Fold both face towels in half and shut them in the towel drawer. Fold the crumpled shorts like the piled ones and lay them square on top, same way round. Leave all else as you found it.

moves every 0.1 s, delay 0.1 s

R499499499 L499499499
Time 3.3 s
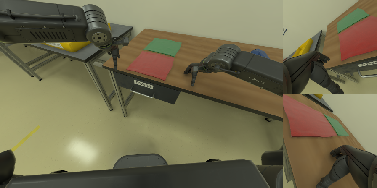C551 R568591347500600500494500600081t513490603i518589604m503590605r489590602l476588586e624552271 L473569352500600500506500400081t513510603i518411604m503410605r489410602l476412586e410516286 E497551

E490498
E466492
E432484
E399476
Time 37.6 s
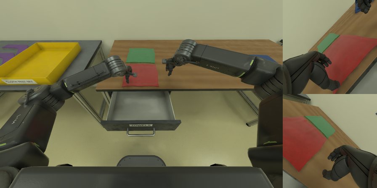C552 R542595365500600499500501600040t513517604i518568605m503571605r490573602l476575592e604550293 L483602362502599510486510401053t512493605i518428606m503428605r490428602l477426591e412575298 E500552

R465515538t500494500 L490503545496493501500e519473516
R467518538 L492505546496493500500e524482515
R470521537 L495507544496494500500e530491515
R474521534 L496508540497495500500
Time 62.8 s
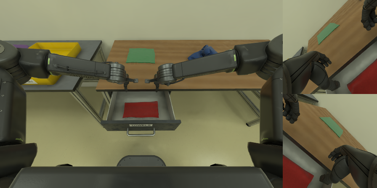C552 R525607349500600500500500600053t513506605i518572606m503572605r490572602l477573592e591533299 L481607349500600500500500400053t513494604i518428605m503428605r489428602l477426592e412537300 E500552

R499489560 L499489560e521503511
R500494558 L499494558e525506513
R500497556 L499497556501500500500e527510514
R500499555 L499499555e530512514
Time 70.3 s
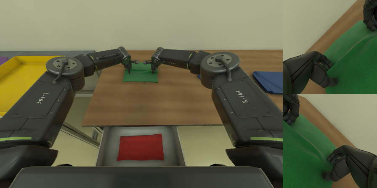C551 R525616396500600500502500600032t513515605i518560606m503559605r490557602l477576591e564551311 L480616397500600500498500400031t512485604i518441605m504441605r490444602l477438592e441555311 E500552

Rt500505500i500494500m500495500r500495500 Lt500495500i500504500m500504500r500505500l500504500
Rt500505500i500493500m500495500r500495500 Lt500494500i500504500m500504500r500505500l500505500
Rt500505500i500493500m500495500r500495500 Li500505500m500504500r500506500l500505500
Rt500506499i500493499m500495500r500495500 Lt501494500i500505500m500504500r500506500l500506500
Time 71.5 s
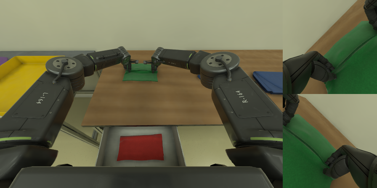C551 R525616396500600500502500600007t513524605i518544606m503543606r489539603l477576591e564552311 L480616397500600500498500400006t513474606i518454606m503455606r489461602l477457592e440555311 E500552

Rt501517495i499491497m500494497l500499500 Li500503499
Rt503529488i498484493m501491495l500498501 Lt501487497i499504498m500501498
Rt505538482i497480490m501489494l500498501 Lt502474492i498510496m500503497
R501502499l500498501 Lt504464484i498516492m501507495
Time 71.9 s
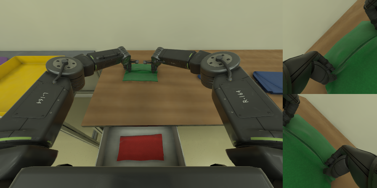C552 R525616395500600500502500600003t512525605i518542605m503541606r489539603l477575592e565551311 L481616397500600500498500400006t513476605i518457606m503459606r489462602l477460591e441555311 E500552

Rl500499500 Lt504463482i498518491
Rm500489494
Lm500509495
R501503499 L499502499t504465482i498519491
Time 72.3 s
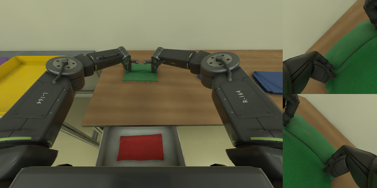C551 R525616395500600500502500600002t513526605i518541605m505541606r489538602l477572593e565551311 L481616397500600500498500400003t513472605i518456606m504457605r489461602l477460591e440555311 E500552

Lm500510495
Rm502489494
Lt505465482
R501502499 Lt505464482i499520490
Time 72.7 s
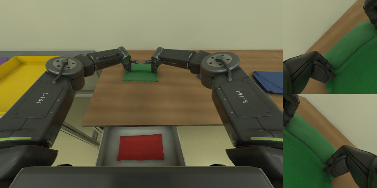C551 R525616396500600500502500600002t513526605i518541605m503540606r489538602l477571593e565551311 L481616397500600500498500400003t512472605i517456606m502457605r489461602l477460591e440555311 E500552

hold
hold
R501503499
Lm502510495
hold
R501502499
hold
L499503499
R501503499
L499502499
hold
R501502499
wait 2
R501497499 L499498499
R501492499 L499492499
R501484499 L499484499
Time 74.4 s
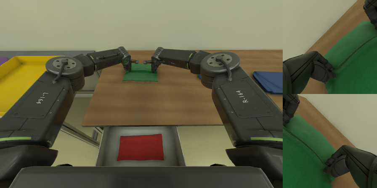C552 R525616395500600500502500600002t513527605i518542605m502540606r489538602l476572593e565551311 L481616397500600500498500400002t512471605i517456606m501458605r489461602l477460591e440555311 E500552

R500477498 L499476498i498521490
R500472497 L499472497
R500472497 L499471497
R501472498 L499472497m503510495
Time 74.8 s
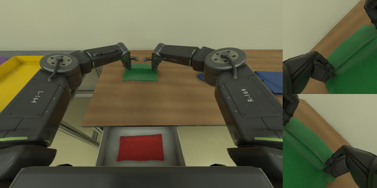C552 R525610395500600500502500600002t513527605i518542605m502540606r489538602l476572593e566548310 L480610397500600500498500400002t513471605i518456606m501458605r489461602l477460591e439552310 E500552

R501473498 L499472497t505464481
R501472498 L499472496
R501473497 L499472495
R500472496 L499473494e499485499
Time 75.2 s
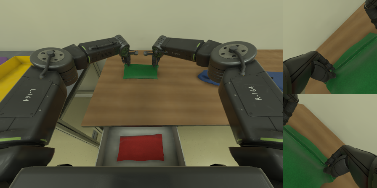C552 R525601395500600500502500600002t513527605i518542605m502540606r489538602l476572593e567543309 L480601396500600500498500400002t513471605i518456606m501458606r489461602l477460591e437547310 E500552

R500473495 L499473493
R499473494500499500500 L498473492499499500500
R499473493 L498473491
R499475492 L498475490
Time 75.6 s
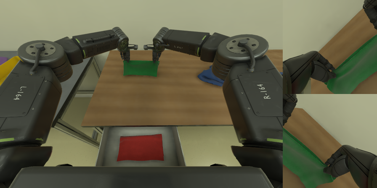C552 R525592394500600500502500600002t513527605i518542605m502540606r489538602l476572593e568539308 L480592395500600500498500400002t513471605i518456606m501458606r489461602l477460591e435542309 E500552

R499477492500499500500 L499478490500499500500
R500481493 L499481491
R500485494 L499485493
R500491496
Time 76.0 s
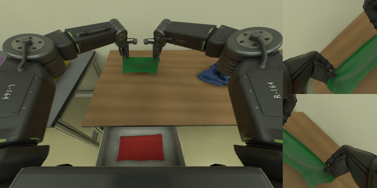C552 R524585392500600500501500600002t513527605i518542605m502540606r489538602l476572593e570534307 L479585392500600500500500400002t513471605i518456606m501458606r489461602l477460591e433538308 E500552

hold
hold
L500499498
hold
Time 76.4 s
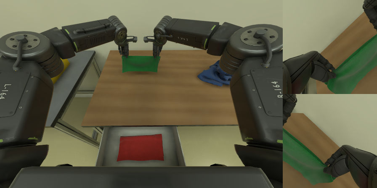C552 R524583391500600500501500600002t513527605i518542605m502540606r489538602l476572593e570533307 L479583391500600500500500400002t513471605i518456606m501458606r489461602l477460591e432537307 E500552

hold
hold
hold
hold
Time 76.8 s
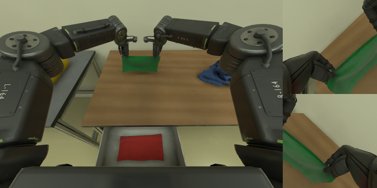C552 R524583391500600500501500600002t513527605i518542605m502540606r489538602l476572593e570533307 L479583391500600500500500400002t513471605i518456606m501458606r489461602l477460591e432537307 E500552

hold
hold
hold
hold
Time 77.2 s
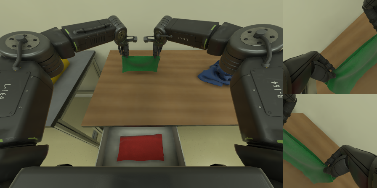C552 R524583391500600500501500600002t513527605i518542605m502540606r489538602l476572593e570533307 L479583391500600500500500400002t513471605i518456606m501458606r489461602l477460591e432537307 E500552

hold
hold
hold
hold
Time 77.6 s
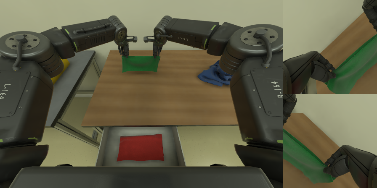C552 R524583391500600500501500600002t513527605i518542605m502540606r489538602l476572593e570533307 L479583391500600500500500400002t513471605i518456606m501458606r489461602l477460591e432537307 E500552

hold
hold
hold
hold
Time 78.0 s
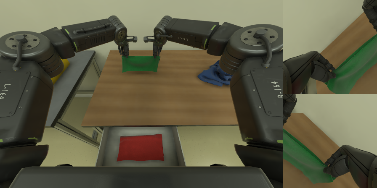C552 R524583391500600500501500600002t513527605i518542605m502540606r489538602l476572593e570533307 L479583391500600500500500400002t513471605i518456606m501458606r489461602l477460591e432537307 E500552

hold
hold
hold
hold
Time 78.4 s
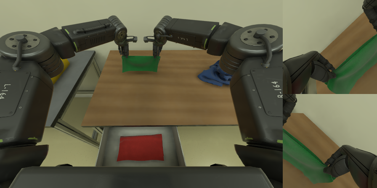C552 R524583391500600500501500600002t513527605i518542605m502540606r489538602l476572593e570533307 L479583391500600500500500400002t513471605i518456606m501458606r489461602l477460591e432537307 E500552

hold
hold
hold
hold
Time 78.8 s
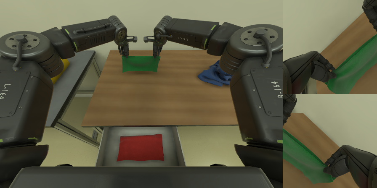C552 R524583391500600500501500600002t513527605i518542605m502540606r489538602l476572593e570533307 L479583391500600500500500400002t513471605i518456606m501458606r489461602l477460591e432537307 E500552

hold
B493500500
B481500500
B468500500
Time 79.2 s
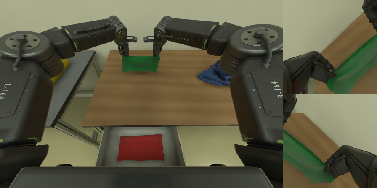C552 R524583391500600500501500600002t513527605i518542605m502540606r489538602l476572593e570533306 L479583391500600500500500400002t513471605i518456606m501458606r489461602l477460591e432537306 E500552

B456500501
B446500501
B439501501
B436501500
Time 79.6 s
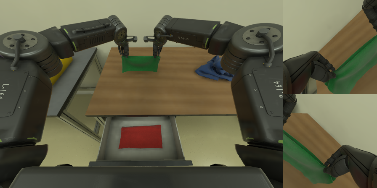C552 R524582390500600500501500600002t513527605i518542605m502540606r489538602l476572593e571533306 L479582390500600500500500400002t513471605i518456606m501458606r489461602l477460591e432536306 E500552

B435500500
B438500501
B445500501
B455500501
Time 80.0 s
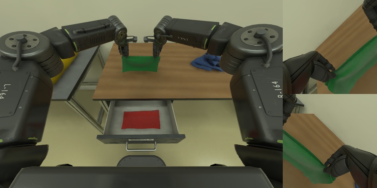C552 R524582391500600500501500600002t513527605i518542605m502540606r489538602l476572593e570533307 L479582391500600500500500400002t513471605i518456606m501458606r489461602l477460591e432537308 E500552

B466500500
B479501500
hold
hold
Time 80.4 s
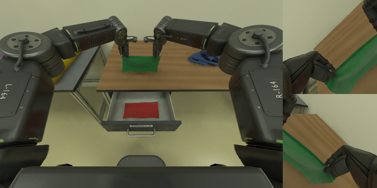C551 R524583392500600500501500600002t513527605i518542605m502540606r489538602l476572593e570534308 L479583392500600500500500400002t513471605i518456606m501458606r489461602l477460591e432537309 E500552

hold
hold
hold
hold
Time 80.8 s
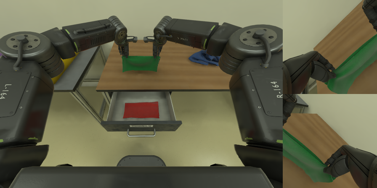C552 R524583391500600500501500600002t513527605i518542605m502540606r489538602l476572593e570533306 L479583391500600500500500400002t513471605i518456606m501458606r489461602l477460591e432537307 E500552

hold
hold
hold
hold
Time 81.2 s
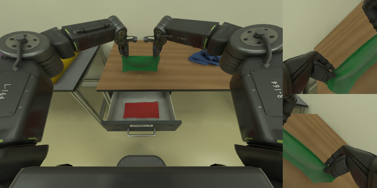C552 R524583391500600500501500600002t513527605i518542605m502540606r489538602l476572593e570533307 L479583391500600500500500400002t513471605i518456606m501458606r489461602l477460591e432537307 E500552

hold
hold
hold
hold
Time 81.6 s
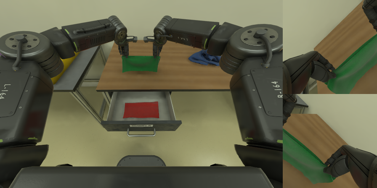C552 R524583391500600500501500600002t513527605i518542605m502540606r489538602l476572593e570533307 L479583391500600500500500400002t513471605i518456606m501458606r489461602l477460591e432537307 E500552

hold
hold
hold
hold
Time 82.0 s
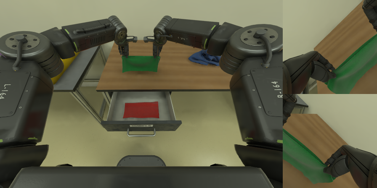C552 R524583391500600500501500600002t513527605i518542605m502540606r489538602l476572593e570533307 L479583391500600500500500400002t513471605i518456606m501458606r489461602l477460591e432537307 E500552

hold
hold
R500499490 L500499490
R500499480 L500499480
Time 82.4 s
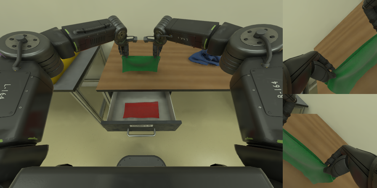C552 R524583391500600500501500600002t513527605i518542605m502540606r489538602l476572593e570533307 L479583391500600500500500400002t513471605i518456606m501458606r489461602l477460591e432537307 E500552

R501499467 L500499468
R501499459 L500499459
R501499454 L500499455
R501500453 L501500453e476489487
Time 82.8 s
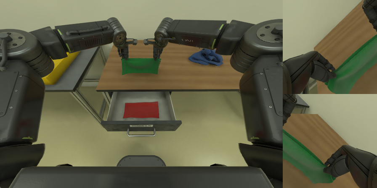C552 R524583383500600501501499600002t513527605i518542605m502540606r489538602l476572593e577530304 L480583383500600501500501400002t513471605i518456606m501458606r489461602l477460591e425535305 E500552

R501501454 L501500454
R501501455 L501501455
R501501456 L500501456
R500501457 L500501457
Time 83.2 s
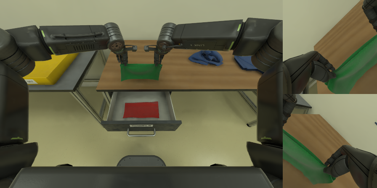C552 R524583368500600501501499600002t513527605i518542605m502540606r489538602l476572593e585526300 L480583368500600501500501400002t513471605i518456606m501458606r489461602l477460591e417531301 E500552

R500502458 L500501458
R501502458e513492489 L500501459e489489489
R501502459 L500502460e493484489
R501502460 L500502460e494483489
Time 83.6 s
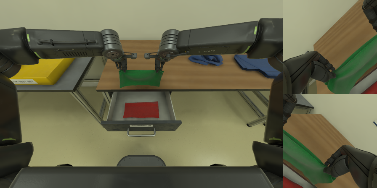C552 R524584355500600501501499600002t513527605i518542605m502540606r489538602l476572593e590524296 L480584355500600501500501400002t513471605i518456606m501458606r489461602l477460591e412530297 E500552

R500504461498499500500 L500504461498500500500e496482489
R500506463497499500500 L500506463497500501500e498484491
R500512464495500500500 L500512465495500501500e499490494
R501518465494500500500 L500518465494500500500e499498498
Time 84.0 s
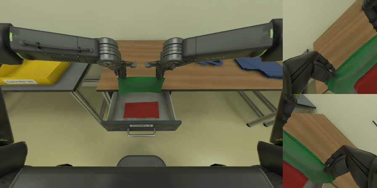C552 R524585342500600500500500600002t513527605i518542605m502540606r489538602l476572593e594522293 L480585342500600500500500400002t513471605i518456606m501458606r489461602l477460591e410524293 E500552

R501525466493500500500 L500525466494500500500
R500530468493500500500 L500530467493500500500
R500533469493500500500 L500532469493500500500
R500533470494500500500 L500533471494500500500
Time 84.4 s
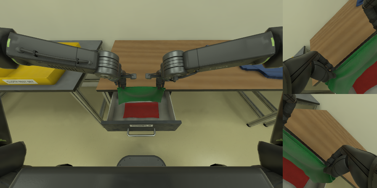C552 R525592331500600493500507600002t513527605i518542605m502540606r489538602l476572593e595524293 L480592331500600494500494400002t513472605i518456606m501458605r489461602l477460591e409524293 E500552

R500533471494500500500 L500533471494500500500
R500532472495500500500 L500532472495500500500m503510495e504514508
R500532473495500500500 L500532473495500500500t505463481e504514508
R500532474495500500500 L500532474495500500500e506516509
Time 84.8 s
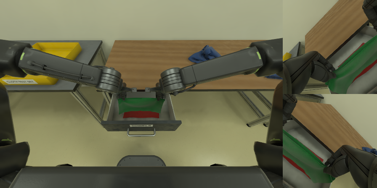C552 R524603322500599487500513599002t513527605i518542605m502540606r489538602l476572593e595529295 L480603322500599487500487401002t513472605i518457606m501459605r489461602l477460591e409529295 E500552

R500531476495500500500 L500531476495500500500e506517509
R500529479496500500500 L500529479495500500500
R500524482496500500500 L500524483
R500518487 L500518487497500500500
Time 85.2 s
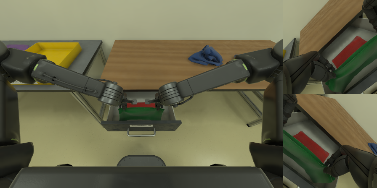C552 R524614314500598482500518598001t513526605i518541605m502540606r489538602l476572593e593534298 L480614314500598482500482402002t513472605i518457606m501459605r489461602l477460591e411534298 E500552

R500511492 L500511492
L500505495
hold
hold
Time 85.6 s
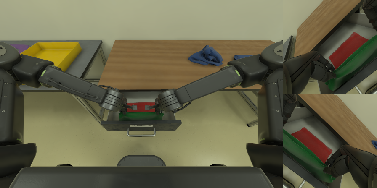C552 R524619310500598480500520598001t513526605i518541605m502540606r489538602l476572593e593538300 L480619310500598479500479402002t513472605i518457606m502459605r489461602l477460591e412538300 E500552

hold
hold
R500503496 L500504497
R500508494499499500500 L499508494
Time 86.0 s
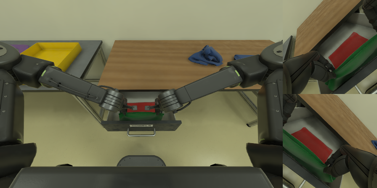C552 R524619310500598480500520598001t513526605i518541605m502540606r489538602l476572593e593538300 L480619310500598479500479402002t513472605i518457606m502459605r489461602l477460591e412538300 E500552

R500513492 L499514493
R501516493 L499517493
R501518497501500500500 L500518498501500500500
R501518502502500500500e494512504 L500518502
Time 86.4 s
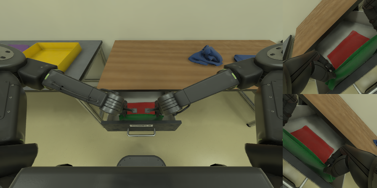C552 R524623309500598479500521598001t513526605i518541605m502540606r489538602l476572593e592541301 L480623309500598479500479402002t513472605i518457606m502459605r489461602l477460591e412541301 E500552

R500517509e494509505 L500517509503499500500e506509504
R500516514503500500500 L499516513503499500500e505508504
R500515516504500500500 L499515516504500500500
R501514516505500500500 L500514516504500500500
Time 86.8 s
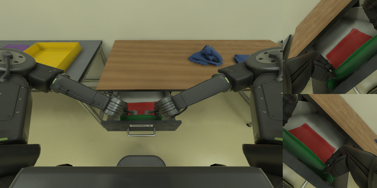C552 R524628311500598480500519598001t513526605i518541605m502540606r489538602l476572593e591544302 L480629311500598481500481402002t513472605i518457606m501459605r489461602l477460591e414544302 E500552

R500513516505500500500 L500513516505500500500
R500513516505500500500 L500513517505500500500
R500512517505500500500 L500513517505500500500i497521490
R500512517505500500500 L500512517505500500500
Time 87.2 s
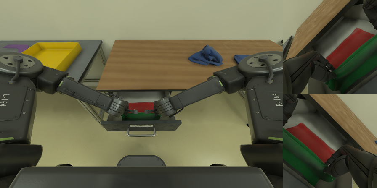C552 R524633317500599486500514599001t513527605i518542605m502540606r489538602l476572593e589547303 L480634317500599486500486401002t513472605i518457606m501459606r489461602l477460591e415548303 E500552

R500511518505500500500 L500511517505500500500t505462481
R500511517505500500500 L499511517505500500500
R500511517505500500500 L499511518506500500500
R501511518506500500500 L500511518506500500500m503511494e505508503
